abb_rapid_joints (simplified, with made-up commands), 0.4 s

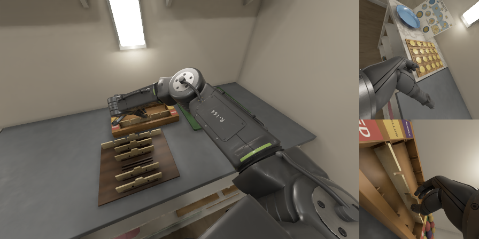R joints 99 11 -126 64 61 -75 63, 673 -181 911, -7 -58 -81, 98 -17 4, 21, tips 13 22 105, 20 56 106, 5 56 105, -8 34 55, -18 33 49. L joints 145 117 -116 87 100 -63 69, 422 606 1056, 69 -67 -25, -50 -70 50, 81, tips 13 10 103, 18 -89 104, 3 -90 105, -11 -90 102, -24 -88 86. Torso joints 681. Base. Head -33 42. Camera 124 -43 1358, 62 -40 -67, -54 -84 0
T_ROB_R: MoveAbsJ [99.1,10.6,-125.8,63.8,61.2,-75.2,62.8], v10, fine, tool0;
T_ROB_R: g_MoveTo 21.1;
T_ROB_R: Set_thumb [12.8,22.4,104.6];
T_ROB_R: Set_index [19.9,56.3,105.5];
T_ROB_R: Set_middle [5.1,56.1,105.2];
T_ROB_R: Set_ring [-8.2,34.1,54.7];
T_ROB_R: Set_little [-18.1,33.0,49.4];
T_ROB_L: MoveAbsJ [145.2,116.6,-116.3,87.2,100.2,-63.4,68.6], v10, fine, tool0;
T_ROB_L: g_MoveTo 80.6;
T_ROB_L: Set_thumb [12.7,10.3,103.3];
T_ROB_L: Set_index [17.7,-89.1,104.2];
T_ROB_L: Set_middle [3.3,-89.6,105.2];
T_ROB_L: Set_ring [-10.5,-90.1,102.1];
T_ROB_L: Set_little [-23.7,-87.9,85.7];
Set_torso [681.2];
Set_base [0.0,0.0,0.0];
Set_head [-32.7,41.9];

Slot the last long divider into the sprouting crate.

T_ROB_R: MoveAbsJ [110.2,13.8,-124.6,80.7,69.6,-77.4,73.1], v200, fine, tool0;
T_ROB_R: g_MoveTo 21.5;
T_ROB_R: Set_thumb [12.9,22.4,104.6];
T_ROB_R: Set_index [19.9,56.7,105.6];
T_ROB_R: Set_middle [5.1,56.2,105.2];
T_ROB_R: Set_ring [-8.2,34.0,55.7];
T_ROB_R: Set_little [-17.3,33.1,50.0];
T_ROB_L: MoveAbsJ [145.2,116.7,-116.4,87.1,100.2,-63.3,68.5], v10, fine, tool0;
Set_base [0.0,-0.1,0.0];
